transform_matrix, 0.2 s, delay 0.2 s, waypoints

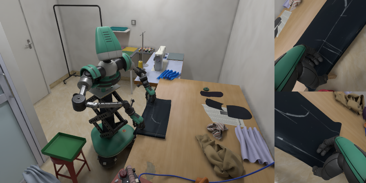R 546 -190 820, -9 -2 -100, 95 31 -9, 38, tips 15 21 124, 24 74 125, 6 74 126, -10 40 66, -21 39 60. L 409 175 820, -10 -1 -100, -99 3 10, 38, tips 15 -21 124, 21 -75 125, 4 -73 125, -13 -73 122, -28 -74 110. Base. Camera 1152 -988 1731, -52 68 -51, 80 60 -1
right matrix: -0.312 0.946 -0.089 0.546 0.950 0.311 -0.025 -0.190 0.004 -0.092 -0.996 0.820; gripper: 0.038; thumb: 0.015 0.021 0.124; index: 0.024 0.074 0.125; middle: 0.006 0.074 0.126; ring: -0.010 0.040 0.066; little: -0.021 0.039 0.060
left matrix: -0.029 -0.995 -0.097 0.409 -1.000 0.030 -0.005 0.175 0.008 0.096 -0.995 0.820; gripper: 0.038; thumb: 0.015 -0.021 0.124; index: 0.021 -0.075 0.125; middle: 0.004 -0.073 0.125; ring: -0.013 -0.073 0.122; little: -0.028 -0.074 0.110
base: 0.000 0.000 0.000

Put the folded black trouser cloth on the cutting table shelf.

right matrix: -0.319 0.944 -0.081 0.544 0.948 0.319 -0.023 -0.190 0.004 -0.084 -0.996 0.818; gripper: 0.036; thumb: 0.015 0.020 0.124; index: 0.024 0.073 0.125; middle: 0.006 0.072 0.126; ring: -0.010 0.041 0.066
left matrix: -0.034 -0.994 -0.102 0.409 -0.999 0.035 -0.003 0.174 0.006 0.102 -0.995 0.820; gripper: 0.037; index: 0.021 -0.073 0.125; middle: 0.005 -0.072 0.125; little: -0.028 -0.075 0.110
